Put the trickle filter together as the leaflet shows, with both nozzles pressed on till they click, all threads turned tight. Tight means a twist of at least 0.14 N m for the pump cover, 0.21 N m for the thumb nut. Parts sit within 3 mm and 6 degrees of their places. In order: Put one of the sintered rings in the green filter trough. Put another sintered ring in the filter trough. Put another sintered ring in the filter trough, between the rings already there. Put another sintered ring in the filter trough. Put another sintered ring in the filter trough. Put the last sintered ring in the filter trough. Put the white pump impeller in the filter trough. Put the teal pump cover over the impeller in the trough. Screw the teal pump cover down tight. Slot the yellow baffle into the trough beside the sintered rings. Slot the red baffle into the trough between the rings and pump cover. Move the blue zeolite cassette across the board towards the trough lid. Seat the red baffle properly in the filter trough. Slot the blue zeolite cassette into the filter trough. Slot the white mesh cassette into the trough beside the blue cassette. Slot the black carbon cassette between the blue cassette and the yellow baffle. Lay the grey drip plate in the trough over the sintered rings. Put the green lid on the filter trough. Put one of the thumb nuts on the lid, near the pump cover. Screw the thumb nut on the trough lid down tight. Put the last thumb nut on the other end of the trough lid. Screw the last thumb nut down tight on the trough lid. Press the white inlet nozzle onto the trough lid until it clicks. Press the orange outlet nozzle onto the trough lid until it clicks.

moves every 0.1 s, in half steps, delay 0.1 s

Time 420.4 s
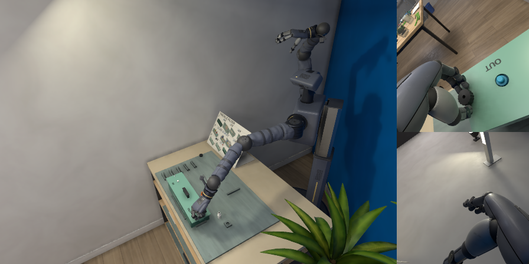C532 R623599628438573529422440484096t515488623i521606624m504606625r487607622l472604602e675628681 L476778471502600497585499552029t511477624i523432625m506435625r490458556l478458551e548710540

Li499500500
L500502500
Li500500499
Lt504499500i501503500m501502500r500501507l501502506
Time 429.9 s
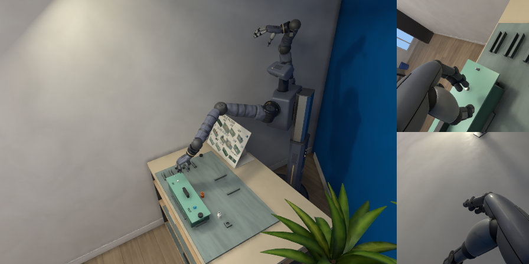C532 R598599682440573532421440488096t515488623i521606624m504606625r487607622l472604602e652628733 L452765549500599486600500503033t515477624i524429625m506429626r490460566l478461560e520688611

L501498503 B506501508
L503496504
L504496502
hold
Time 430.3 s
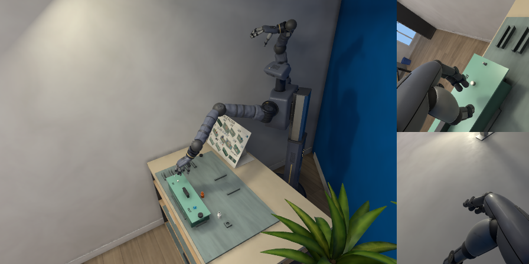C532 R596599683439573531421440487096t515488623i521606624m504606625r487607622l472604602e650628734 L451765547500599486600500505033t515477624i524429625m506429626r490460566l478461560e519688611

R500500500
hold
hold
hold
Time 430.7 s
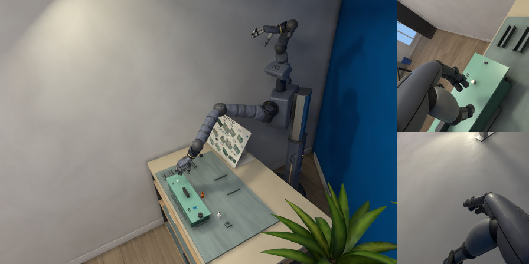C532 R596599682439573531421440487096t515488623i521606624m504606625r487607622l472604602e650628734 L452765546500599486600500505033t515477624i524429625m506429626r490460566l478461560e519688611

hold
L507494520500506500500 B500500500
L514494544503512499500t500504500i500496500m500496500
L520504575503518499500t500506500i500494500m500494500
